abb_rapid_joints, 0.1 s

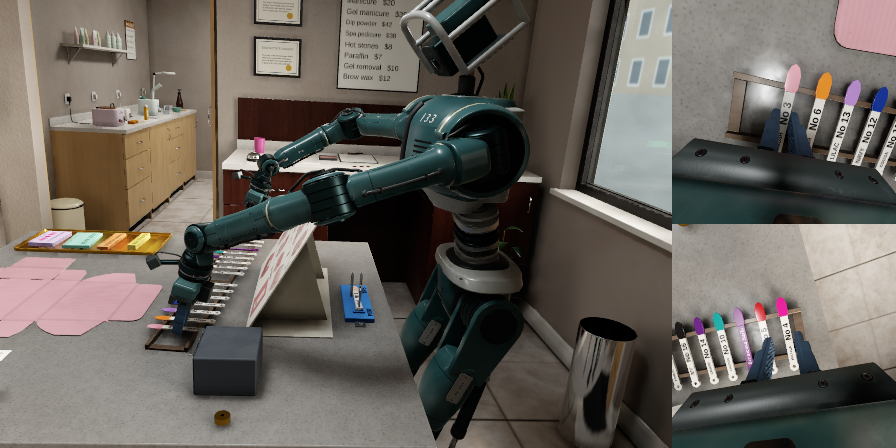R joints 88 55 -117 71 -91 43 -155, 578 -434 77, 35 -3 -94, -9 -100 0, 28. L joints 75 18 -105 48 -96 52 -150, 640 176 21, 27 -3 -96, -10 -100 1, 12. Torso joints 451. Base. Camera 375 1177 547, -6 -96 -28, -100 4 5
T_ROB_R: MoveAbsJ [87.7,55.0,-117.2,71.0,-91.0,43.1,-154.6], vmax, fine, tool0;
T_ROB_R: g_MoveTo 28.4;
T_ROB_L: MoveAbsJ [75.0,18.2,-105.1,47.9,-95.6,51.7,-150.2], vmax, fine, tool0;
T_ROB_L: g_MoveTo 12.5;
Set_torso [450.9];
Set_base [0.0,0.0,0.0];

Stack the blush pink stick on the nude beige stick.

T_ROB_L: MoveAbsJ [75.3,18.4,-105.1,48.4,-95.6,51.9,-150.0], vmax, fine, tool0;
T_ROB_L: g_MoveTo 0.4;
Set_base [-0.1,0.0,0.0];
